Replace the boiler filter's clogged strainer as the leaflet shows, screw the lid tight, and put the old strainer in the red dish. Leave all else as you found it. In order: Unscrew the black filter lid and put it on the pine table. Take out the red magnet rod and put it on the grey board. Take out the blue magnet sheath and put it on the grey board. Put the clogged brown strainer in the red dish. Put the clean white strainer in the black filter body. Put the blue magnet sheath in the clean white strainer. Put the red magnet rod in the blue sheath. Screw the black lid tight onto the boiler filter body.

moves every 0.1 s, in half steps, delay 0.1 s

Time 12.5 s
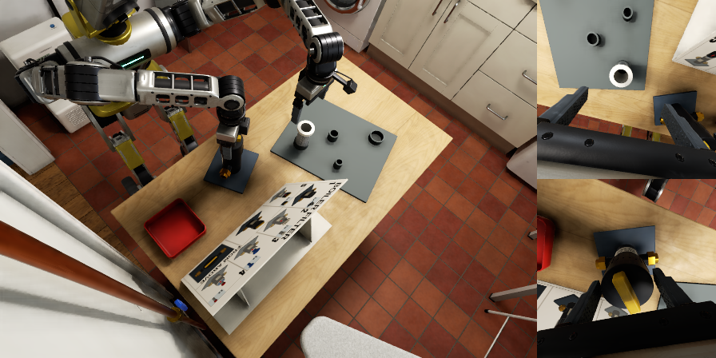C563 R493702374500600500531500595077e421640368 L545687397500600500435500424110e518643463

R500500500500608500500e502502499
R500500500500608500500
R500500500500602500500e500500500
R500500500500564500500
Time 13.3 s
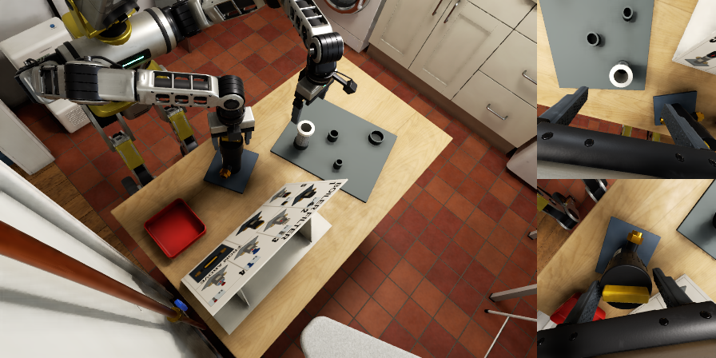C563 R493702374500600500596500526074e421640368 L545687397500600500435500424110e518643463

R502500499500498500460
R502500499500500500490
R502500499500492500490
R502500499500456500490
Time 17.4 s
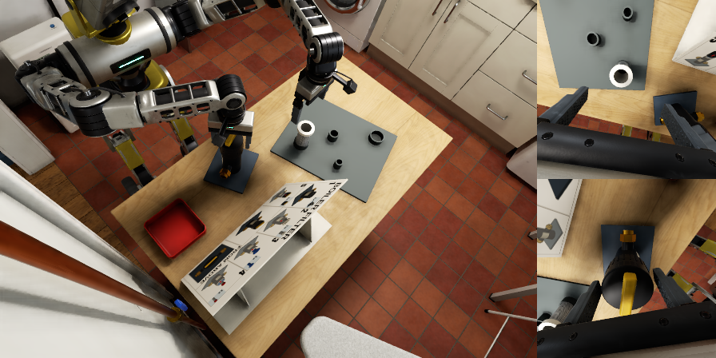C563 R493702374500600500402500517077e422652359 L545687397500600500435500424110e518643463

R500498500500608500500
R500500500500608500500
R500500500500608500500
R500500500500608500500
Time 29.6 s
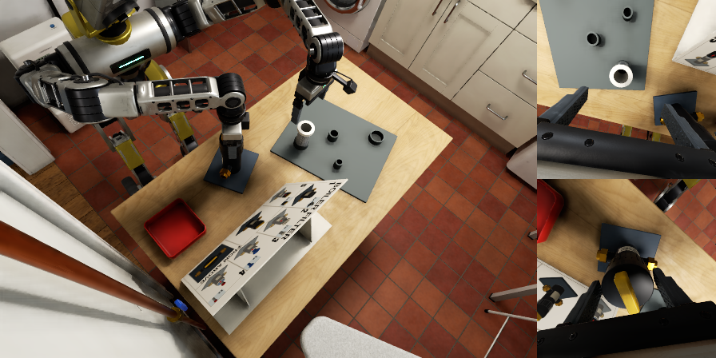C563 R493701374500600500501500600077e421646362 L545687397500600500435500424110e518643463

R500500500500608500500
R500498500500608500500
R500498500500608500500e498482520
R500500500500600500500
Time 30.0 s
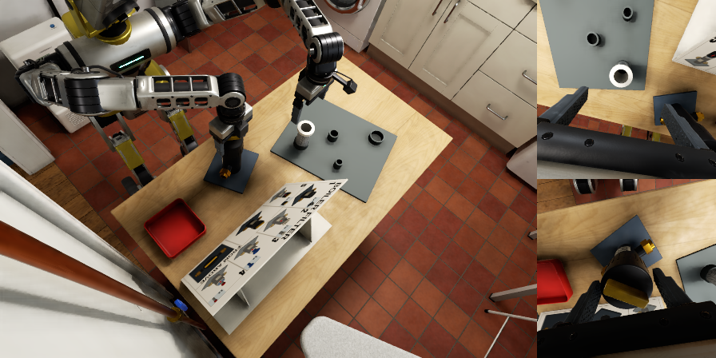C563 R493701374500600500573500569077e421643365 L545687397500600500435500424110e518643463

R500500500500564500500
hold
hold
hold
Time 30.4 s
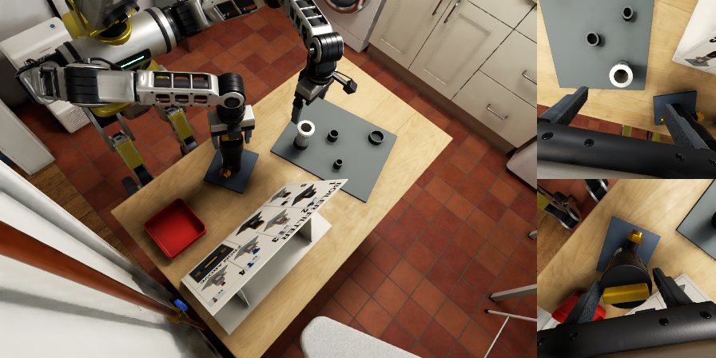C563 R493701374500600500596500527077e421641368 L545687397500600500435500424110e518643463

R500500500500500500460
R500500500500500500460
R500500500500500500460
R501500502500500500490
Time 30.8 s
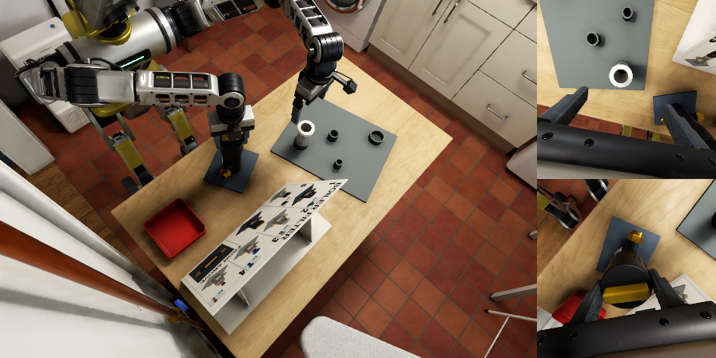C563 R493701374500600500596500527065e421641368 L545687397500600500435500424110e518643463

R501500502500476500490
R501500502500436500490
R500500500500406500500
R500500500500396500500
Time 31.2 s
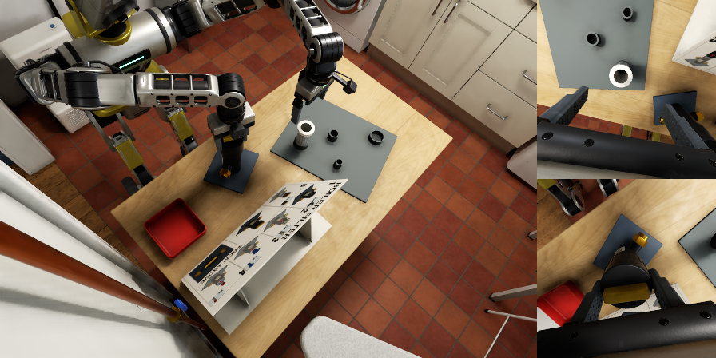C563 R493701374500600500584500555065e421642367 L545687397500600500435500424110e518643463

R500500500500394500500
R500500500500394500500
R500500500500394500500e501510492
R499498498500396500500
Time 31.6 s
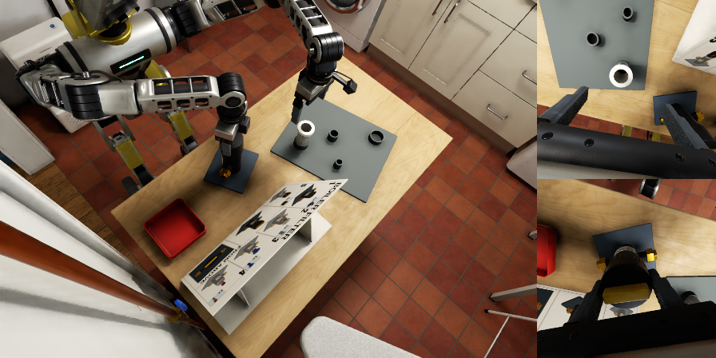C563 R493701374500600500520500598065e421645363 L545687397500600500435500424110e518643463

R499498498500396500500
R499498498500394500500
R500498497500394500500
R500498497500396500500
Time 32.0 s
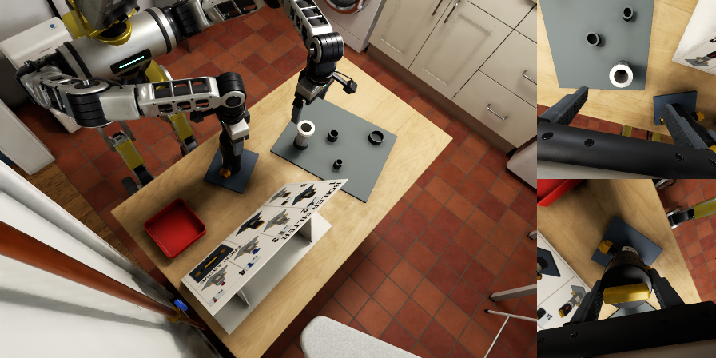C563 R493701374500600500445500584065e422648361 L545687397500600500435500424110e518643463

R500498497500396500500
R499498496500396500500
R500498494500396500500e502506496
R500498494500394500500
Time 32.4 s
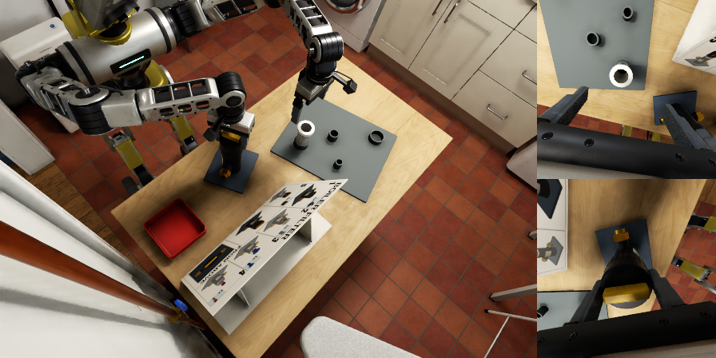C563 R493700375500600500402500522065e422651359 L545687397500600500435500424110e518643463

R502498496500394500500
R502498496500396500500
R502498496500396500500
R503498495500396500500
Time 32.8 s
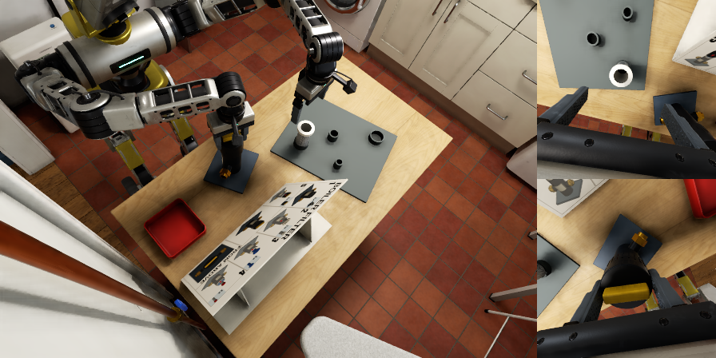C563 R492700375500600500415500447065e423653358 L545687397500600500435500424110e518643463

R503498495500396500500
R503498497499396498500
R503496497499410498500
R505492496499436498500
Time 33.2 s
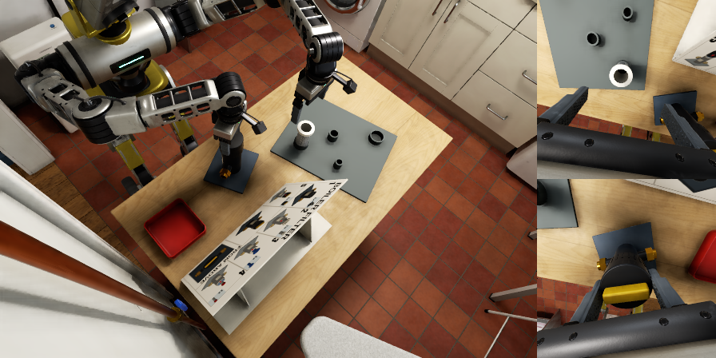C563 R492700374500600500476500403065e423656357 L545687397500600500435500424110e518643463

R503492497499464498500
R503496497499486498500
R500498500500496500500
hold
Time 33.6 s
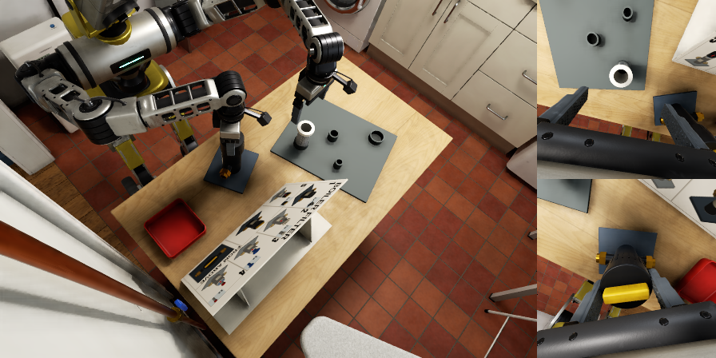C563 R493699374500600500499500400065e423657357 L545687397500600500435500424110e518643463

hold
R500500500
R500498500
R500488500
R500474500
R498454501
